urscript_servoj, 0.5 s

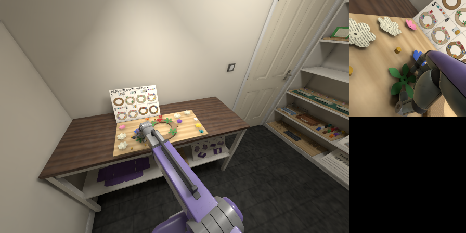R joints -10 88 82 4 -51 -7, 705 146 19, 0 0 -100, 96 27 0, 26, tips 16 17 107, 16 79 105, 6 36 87, -8 32 78, -18 32 70. Torso joints 593. Base. Camera 36 138 735, 72 -30 -62, -38 -92 0
servoj([-0.1794, 1.5297, 0.082, 0.0782, -0.8903, -0.1265])
rq_move(185)
set_thumb([0.016, 0.017, 0.107])
set_index([0.016, 0.079, 0.105])
set_middle([0.006, 0.036, 0.087])
set_ring([-0.008, 0.032, 0.078])
set_little([-0.018, 0.032, 0.070])
set_torso([0.593])
set_base([0.000, 0.000, 0.0000])

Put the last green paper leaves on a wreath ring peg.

servoj([-0.1813, 1.5276, 0.082, 0.0764, -0.8875, -0.1237])
rq_move(203)
set_thumb([0.017, 0.021, 0.105])
set_index([0.017, 0.074, 0.105])
set_middle([0.006, 0.037, 0.087])
set_ring([-0.008, 0.031, 0.077])
set_little([-0.018, 0.032, 0.071])
